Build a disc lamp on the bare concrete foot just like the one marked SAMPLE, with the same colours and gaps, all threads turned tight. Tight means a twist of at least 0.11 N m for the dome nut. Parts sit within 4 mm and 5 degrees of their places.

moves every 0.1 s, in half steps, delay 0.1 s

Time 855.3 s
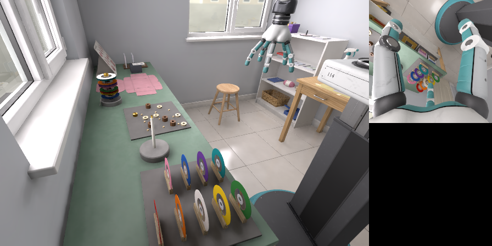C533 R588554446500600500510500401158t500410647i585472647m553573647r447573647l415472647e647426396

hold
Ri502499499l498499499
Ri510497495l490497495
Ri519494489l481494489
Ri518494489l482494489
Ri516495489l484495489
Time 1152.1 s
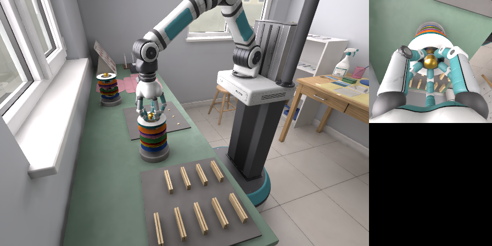C533 R464600417500600500595500468038t500473647i526491647m516522647r484522646l474492646e537490471

hold
Rt500502500i498501500m499498500r501500501l501500500
Rt500505500i495502500m497496500r502497501l504501500
Rt500505500i495502500m497496500r503497500
Rt500505500i495502500m497496500r503495500l504502500
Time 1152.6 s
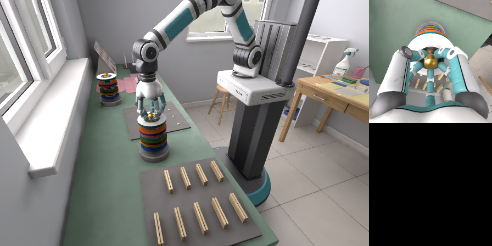C533 R465600416500600500595500470035t500475647i524492647m515521647r484522647l475492646e537491471

Rt500505500i494502500m497496500r503495500l504502500
Rt500506500i494502500m497495500r503496500l504502500
Rt500500499i499500499m500499499r501499499l505501500
R500498502t500505497i493502496m496494496r504495496l505501497
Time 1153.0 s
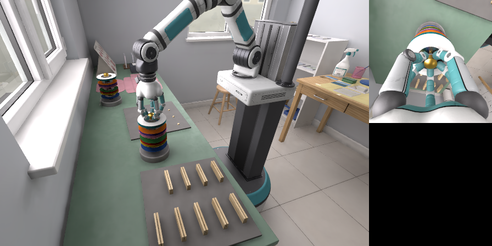C533 R464600417500600500595500470026t500480648i520494648m512517648r487517648l479494647e537491471

Rt500511494i485505491m491488492r509488492l513504493
Rt500512494i482506490m490486491r510486491l514505491
R500496502498502500500i483505491
R502498502498512500500
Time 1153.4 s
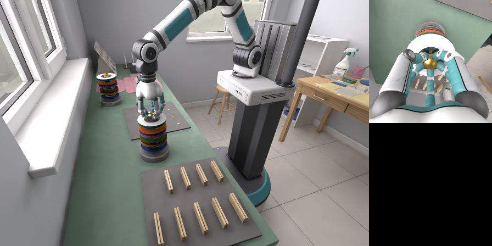C533 R464600417500600500595500470023t500481646i519495647m512516646r488516646l481494646e537491471

R502500502500526500500r509488493l513504493
R502500502500558500500
R500500502500588500500
R500500502500604500500t500512494i481505490m488486491r510486491l515504492
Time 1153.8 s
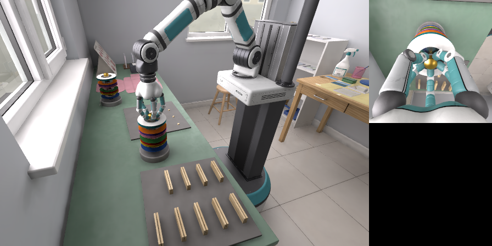C533 R464600417500600500581500441023t500481646i519494647m512516646r489516646l481494646e537491471

R500500502500606500500t500514493i479506488m486484489r512483489l518505490
R500500502498606502500t500515492i478506487m486483488r512483488l519505489
R500500502498606502500
R500500502500606500500
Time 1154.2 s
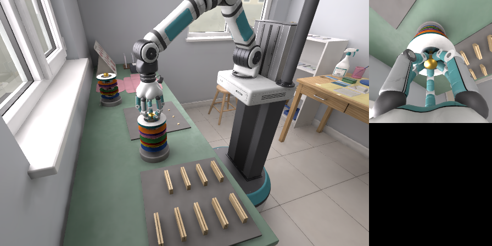C533 R465601417500600500516500401023t500481646i519494647m512516646r489516646l481494646e537491471

R500500502500606500500
R500500502498606500500
R500500502498606500500
R500498502500606500500
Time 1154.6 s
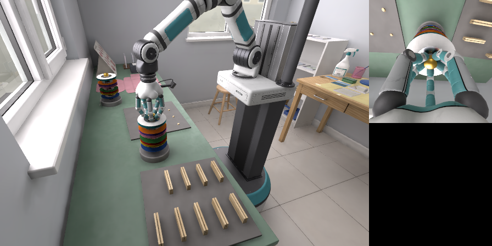C533 R465601417500600500442500419022t500481646i519494647m512515646r488515646l481494646e537491471

R500498502500606500500
R500498502500606502500
R500498502500606502500
R500498502498606502500
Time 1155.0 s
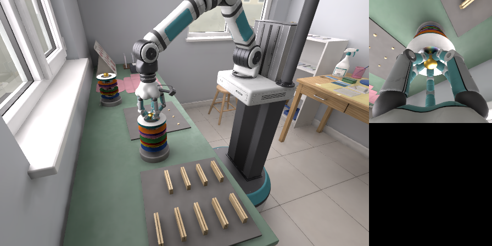C533 R465601416500600501401500484022t500481646i519494647m512515646r488515646l481494646e537491471

R500498502498606500500
R500498502500606500500
R500498502500606500500
R500498502500606502500
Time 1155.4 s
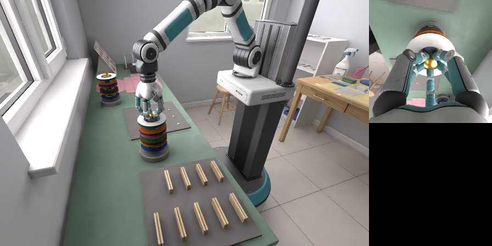C533 R465601416500600500419500559022t500481646i519494647m512515646r488515646l481494646e537491471

R500498504500608502500
R500498504500606500500i478505487m486484488r513484489
R500498504500606500500
R500498504500606500500
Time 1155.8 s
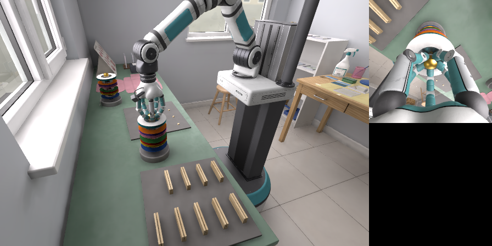C533 R465601416500600500484500599022t500481646i519494647m511516646r488515646l481494646e537491471

R500498502500606500500
R500498502500604500500
R500498502500572502500
hold
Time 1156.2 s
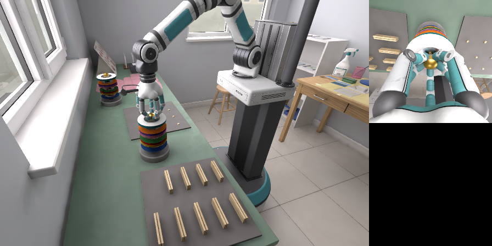C533 R464601416500600500556500583023t500481646i518495646m511516646r488516646l481494646e537491471

hold
R500498504500500500500t500514493i480503489m487486490r512486490l518505490
Rt500512493i482503490m489487491r511487491l516504491
Rt500505498i492501497m495494497r505494497l507502497
Rt500499500i500501500m500499500r500500501l501500500
Ri501500500m500501500r500501500l499500500
Rm500501499r500500499
Rt500500499i501500499m500501499r500500499l500500499
Rt500498499i502499499m501502499r499501499l499499499
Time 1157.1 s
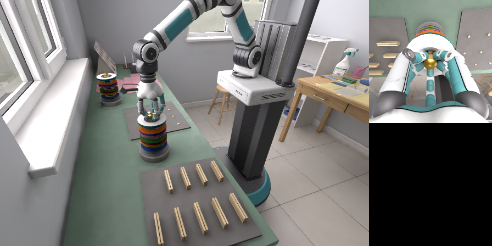C533 R464601417500600500561500579027t500479647i520494647m512517647r487517647l478493647e537491471

Rt500493500i506498500m504505500r497505500l495498500
Ri505498500m504504500r497506499l494498500
Rt500496500r498504500
Rr500501500l499500500
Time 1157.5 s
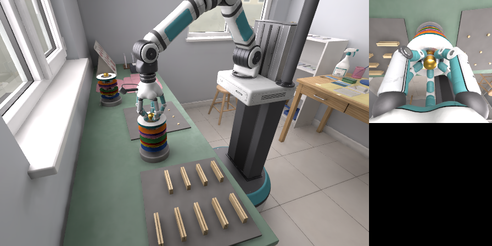C533 R464601417500600500561500579038t500473647i525493646m515521646r484522646l474492646e537491471

R502496502500492500500l501500500
R502494502500478500500
R502494502500446500500
R500496502500414500500
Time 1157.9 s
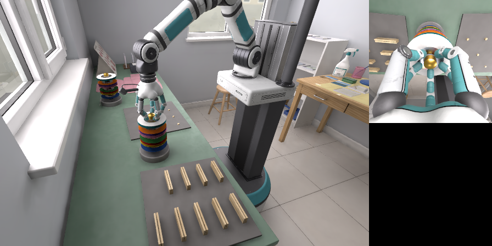C533 R464600417500600500551500586038t500473646i526492646m516522646r484522646l474491646e537491471

R500498502500398500500
R500498502500392500500
R502498504500392500500
R502498504500392500500
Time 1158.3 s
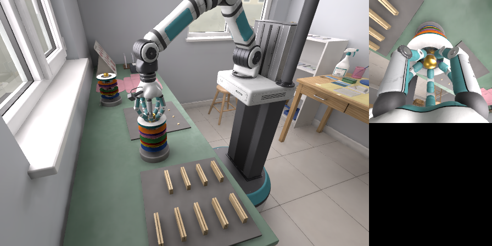C533 R464600416500600500478500597038t500473646i526492646m516522646r484522646l474491646e537491471

R502498502500392498500
R500498502500392498500
R500498502500392500500
R500498502500392500500
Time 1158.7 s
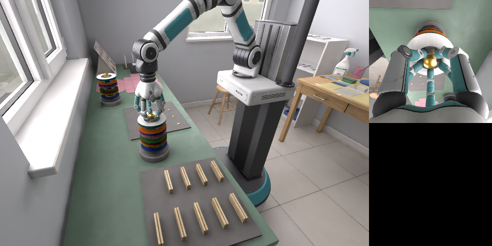C533 R464600416500600500414500552038t500473646i526492646m516522646r484522646l474491646e537491471

R502498502500392500500
R502498504500392500500
R502498504500392500500
R500498502500392500500
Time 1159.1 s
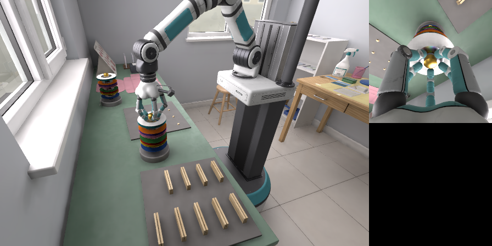C533 R464600417500600500403500474038t500473646i526492646m516522646r484522646l474491646e537490472

R500498502500392500500
R500498502500392500500
R502498502500392500500
R502498502500392500500
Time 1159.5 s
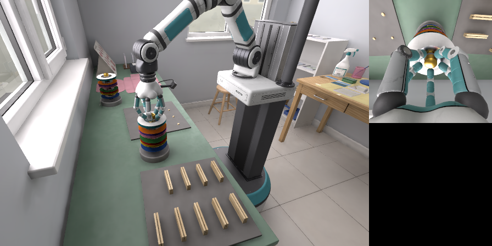C533 R464600416500600500451500413038t500473646i526492646m516522646r484522646l474491646e537491472

R502498502500392500500
R500496504500392500500
R500496504500392500500
R502498502500392500500
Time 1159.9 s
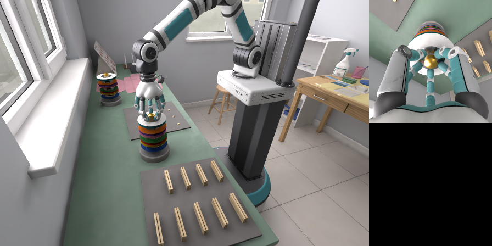C533 R464600417500600500529500404038t500473646i526492646m516522646r484522646l474491646e537491472

R502498502500392502500
R502498502500392502500
R502498502500392500500
R500498502500396500500
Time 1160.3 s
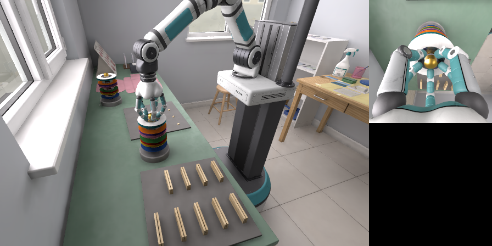C533 R465600416500600500589500454038t500473646i526492646m516522646r484522646l474491646e537490472

R500498504500428500500
R500498504500470500500
hold
hold
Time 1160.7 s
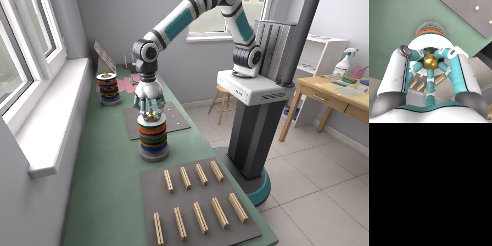C533 R464600417500600500600500495038t500473646i526492646m516522646r484522646l474491646e537491472

Ri499500500
Rt500504500i496501500m498497500r502497500l503501500
hold
Rt500504500i495501500m497497500r503496500l504501500
Rt500504500i495501500m497497500r503496500l504501500
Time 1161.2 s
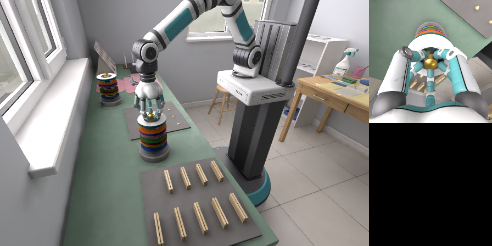C533 R464600417500600500600500495033t500476646i522493646m515520646r486520646l476492646e537491471

Rt500504500i495501500m497497500r503496500l504501500
Rt500504500i495502500m497496500r500500499l504502500
Rt500501500i500500499m501501500r500500499l504502500
Rt500502499i495502498m498497498r503495498l503501499
R502498502t500508496i488504493m492490494r509488494l510503494
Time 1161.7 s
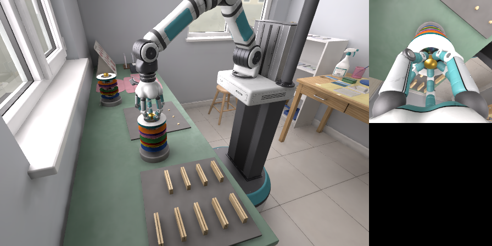C533 R464600417500600500600500495028t500480647i519494647m513518647r487519647l480493647e537491471

Rt500510495i484505491m490486492r511485492l514504492
R502500502500508500500
R502502502500522500500m491489493r509488492l512505493
R500502502500552500500
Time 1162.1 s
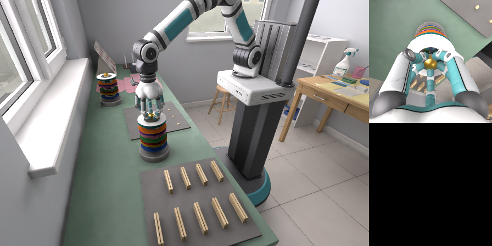C533 R464601417500600500600500493024t500481646i518494646m513516646r488516646l481493646e537491471

R500502502500584500500t500511494i483506490m489487491r510486491l514506491
R500502502498602500500t500513493i481507489m487485489r512484489l516507490
R500502502498608502500i480507487m487484488r512483488l517507489
R500502502500608500500t500513493i480507488
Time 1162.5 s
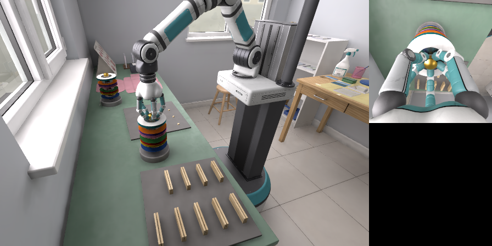C533 R464601417500600500582500442024t500481646i518494646m513516646r488516646l482493645e537491471

R500500502500606500500
R500500502500608500500m487485489
R500500502500608502500
R500500502498608502500
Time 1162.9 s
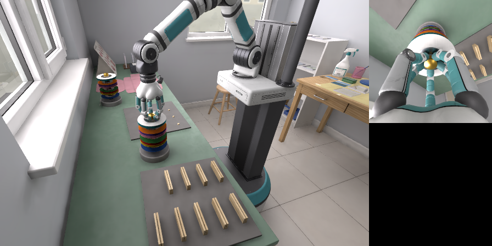C533 R465601417500600500517500401023t500481646i518494646m513516646r488516646l482493645e537491471

R500500502498606500500
R498500502500606500500
R498500502500608500500
R500500502500608502500
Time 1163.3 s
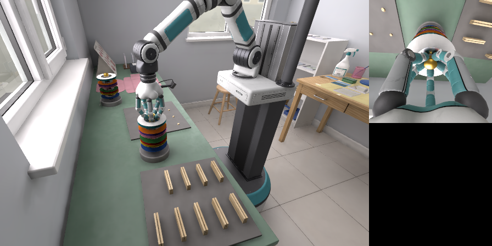C533 R465601417500600500442500419023t500481646i518494646m513516646r488516646l482493645e537491471

R500500502500608502500i480506488m486486489r513484489
R498500502498606500500
R498500502498606500500
R498500504500608500500
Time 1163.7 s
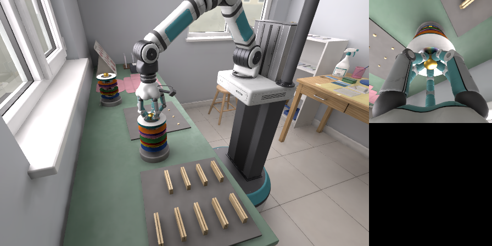C533 R465601416500600500401500484023t500481646i518494646m512516646r488516646l482493645e537491471

R498500504500608500500
R498500504500608500500
R500500504500608502500
R500500504500606502500
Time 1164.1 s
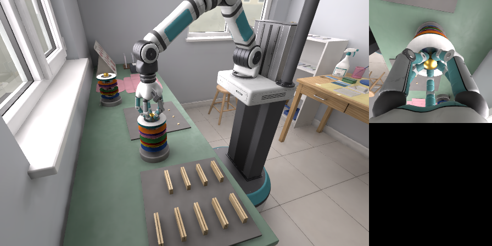C533 R465601416500600500419501559023t500481646i518494646m512516645r488516646l482493645e537491471

R500500504500606500500
R500500504500606500500
R500500504500606500500
R500500504500606500500
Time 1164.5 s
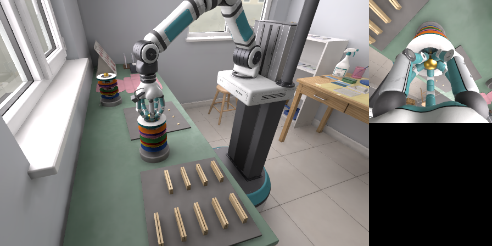C533 R465601416500600500484500599023t500481646i517493646m512516646r489516646l482494645e537491471

R500500504500580500500
R500498504500538500500t500514492i482510489m484487489r510482489l518503490
Ri485513490m484489490r507480489l520500490
Ri485515490r506480489l520498490
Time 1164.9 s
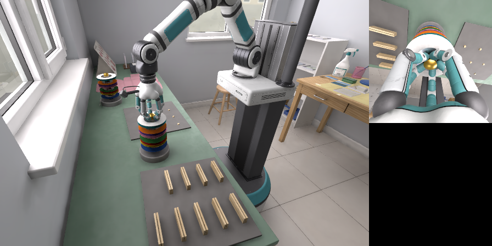C533 R464601416500600500539500592023t500481646i515489645m513514645r492518646l480498645e537491471

Rm483490490r505479489l521498489
R502498504498508500500i486516489l521497489
R502498504498520500500i486517489r504478489
R502498502500526500500i486518489l521496489
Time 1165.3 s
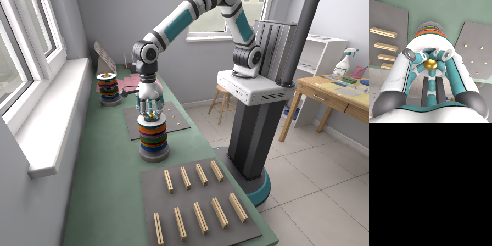C533 R464601417500600500542500591022t500481646i515490646m512514645r492518646l480497645e537491471

R502498502500528500500i487519489m484490490r502477489l522495489
R502498502500522500500
Ri487521489m483490490r500475489l522493489
hold
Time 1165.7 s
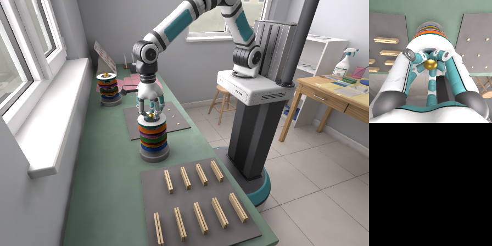C533 R464601417500600500555500583022t500481645i515490646m512514645r493519646l480497645e537491471

Rr498474488l523492488
Ri486519489m486489491r500476489l522495489
Rt500507497i492507496m493495496r502489496l510499496
Rt500499500i500499500m501500500r501500500l500501500
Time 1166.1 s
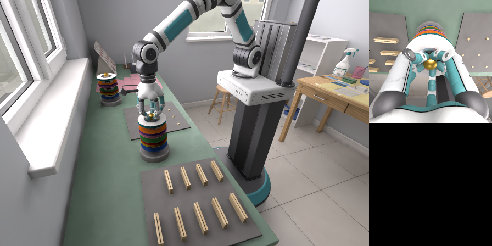C533 R465601417501600500555500583022t500481646i515490646m511515645r493519646l480496646e537491471

Rr500501500
R500498502i501500500m500500499r499500500l500500499
Rt500499499m500500499r499500499l500499499
Ri502501499m500501499r498500499l499499499
Rt500494500i507500500m503505500r495503500l495497500
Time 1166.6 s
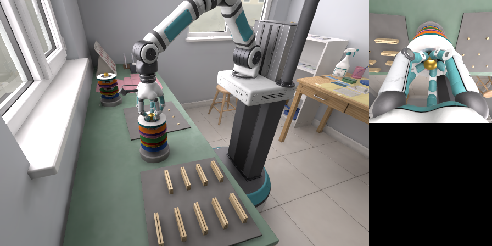C533 R464601417500600500556500583027t500479645i516489646m513517645r493521646l478496646e537491471

Rt500492501i512500500m505509501r491505500l492495501
Rt500493501i510500501m504507501r490504501
Ri506501501r494501501l497497501
hold
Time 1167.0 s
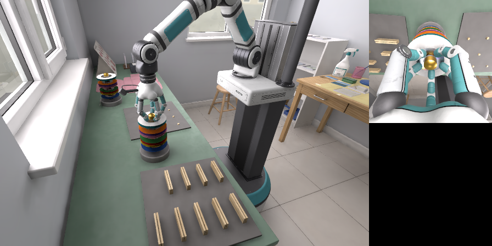C533 R464601416500600500556500583043t500471646i527489646m517524646r484525646l471492646e537491471

Rt500499500i501501500
R502482504
R504456504
R519438508
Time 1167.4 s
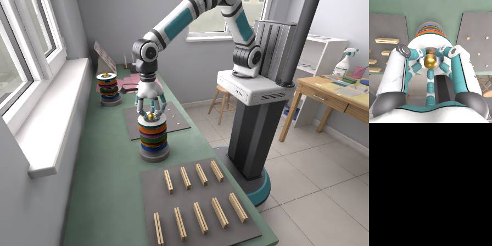C533 R465599417500600500556500583044t500470646i528490647m518524646r483525647l471491647e537490472

R542434516
R566444524
R581458531
R587468534500500500500
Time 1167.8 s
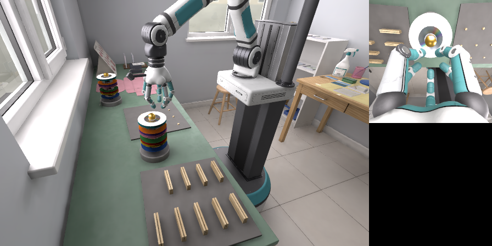C533 R475587420500600500556500583044t500470646i528490646m518524646r483525647l471491647e546483477

R589470534
R579474529
R560480523
R535488515
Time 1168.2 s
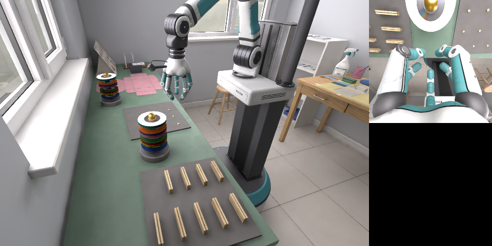C533 R492581426499600500556501583044t500470646i528490646m518524646r483525647l471491647e561475487

hold
hold
hold
R502498502
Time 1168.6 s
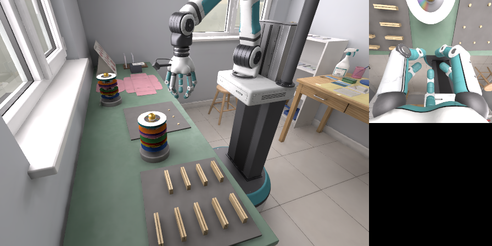C533 R495580427500600500556500583044t500470646i528490646m518524646r483525647l471491647e564474489

hold
hold
hold
hold
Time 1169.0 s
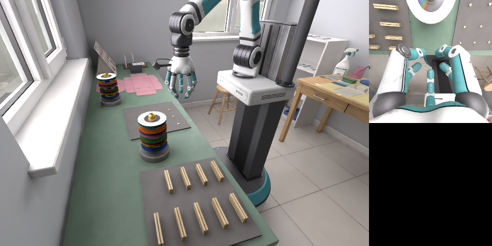C533 R495580427500600500556500583044t500470646i528490646m518524646r483525647l471491647e564474489

hold
hold
hold
hold
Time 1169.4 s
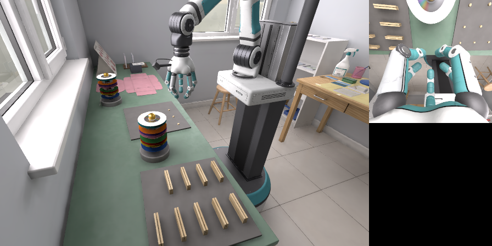C533 R495580427500600500556500583044t500470646i528490646m518524646r483525647l471491647e564474489

done
